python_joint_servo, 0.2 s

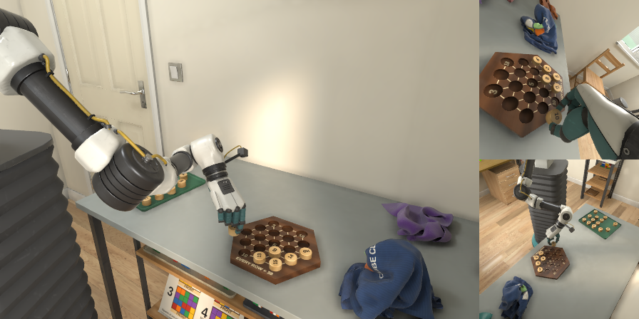R joints -16 45 95 20 -107 140, 210 -559 848, 1 -1 -100, -74 -68 0, 16, tips 15 23 124, 15 65 125, 7 45 63, -11 43 57, -22 42 51. Torso joints 448. Base. Camera -492 -715 1359, 90 18 -40, 19 -98 -1
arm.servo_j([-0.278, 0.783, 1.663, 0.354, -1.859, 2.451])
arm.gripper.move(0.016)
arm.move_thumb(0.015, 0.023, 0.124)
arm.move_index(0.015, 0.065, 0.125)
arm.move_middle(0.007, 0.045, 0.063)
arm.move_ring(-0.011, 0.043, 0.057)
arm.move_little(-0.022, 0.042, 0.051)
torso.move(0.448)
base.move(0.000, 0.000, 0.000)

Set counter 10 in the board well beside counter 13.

arm.servo_j([-0.364, 0.904, 1.639, 0.549, -1.805, 2.598])
arm.gripper.move(0.002)
arm.move_thumb(0.016, 0.036, 0.122)
arm.move_index(0.017, 0.053, 0.122)
arm.move_middle(0.007, 0.045, 0.064)
arm.move_ring(-0.010, 0.043, 0.057)
arm.move_little(-0.021, 0.041, 0.052)
